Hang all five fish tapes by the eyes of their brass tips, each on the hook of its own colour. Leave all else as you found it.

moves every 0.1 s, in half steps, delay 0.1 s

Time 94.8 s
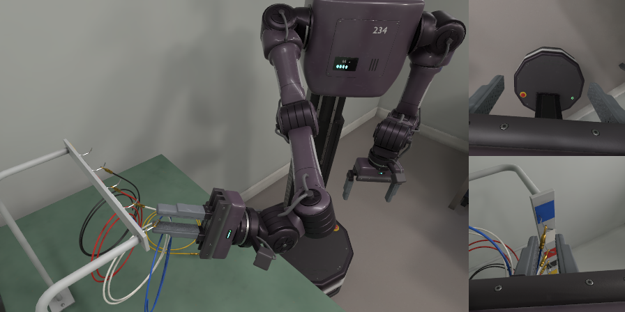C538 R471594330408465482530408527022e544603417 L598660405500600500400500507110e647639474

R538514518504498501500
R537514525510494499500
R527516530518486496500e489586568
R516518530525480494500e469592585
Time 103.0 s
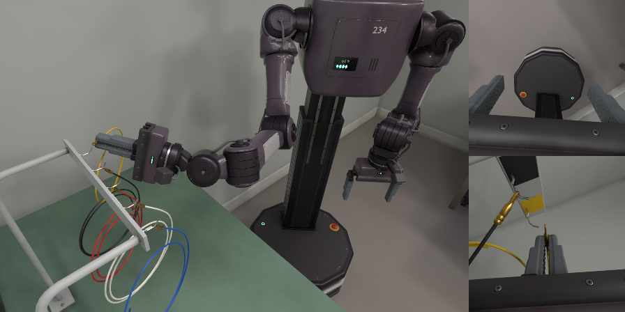C538 R434591377403478512524405522005e535622434 L598660405500600500400500507110e647639474

hold
R500502500
R499506499
R497506497
R497506497499500501500
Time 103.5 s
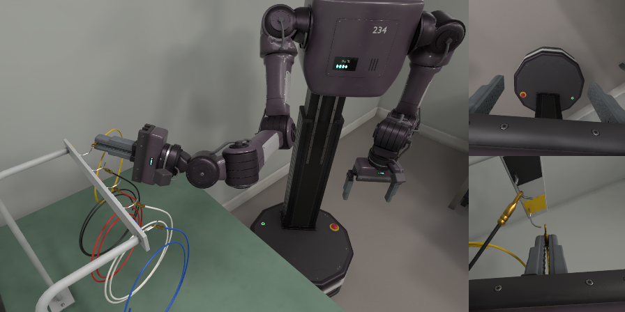C538 R433592376403478512524405521005e534622433 L598660405500600500400500507110e647639474

R497508497494500506500
R497508497492500509500
R499506499489500511500
R500502500490500513500
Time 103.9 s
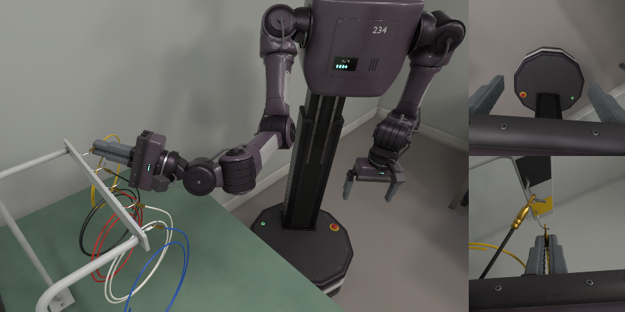C538 R432594375404474513529408526005e533621432 L598660405500600500400500507110e647639474

R500500500
hold
hold
hold
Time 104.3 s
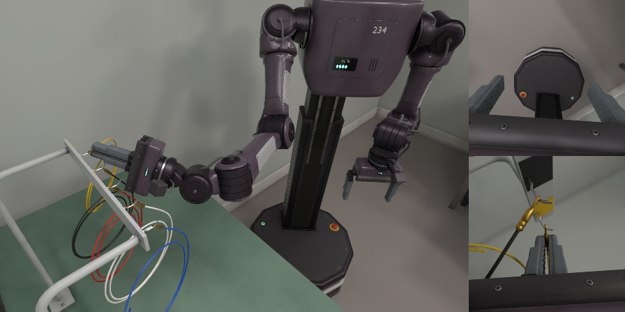C538 R431594375406470514533410529005e533621432 L598660405500600500400500507110e647639474

hold
hold
R503498503499500501519
hold
hold
